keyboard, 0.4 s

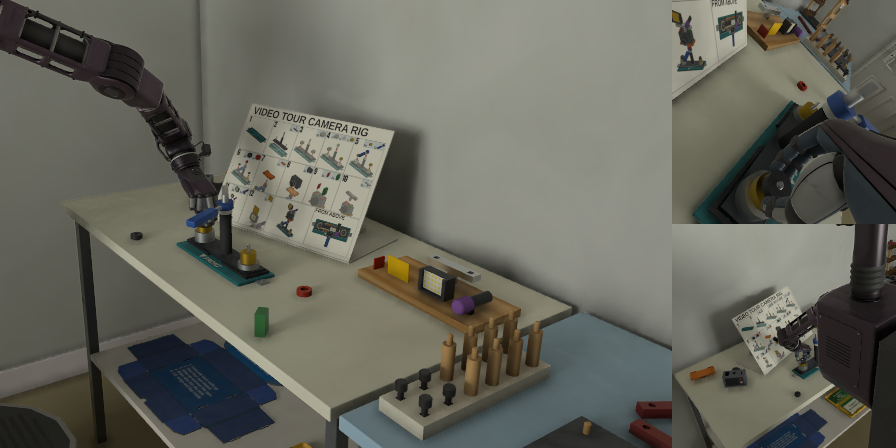R -273 569 1571, 0 100 0, 67 0 -74, 20, tips 12 22 104, 20 54 106, 5 56 105, -8 35 48, -18 34 44. Base. Camera 636, 1 34 94, 100 -3 0

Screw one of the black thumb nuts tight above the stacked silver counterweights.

> q1 z5 thumb -2 -19 4 index 2 10 2 middle 0 10 3
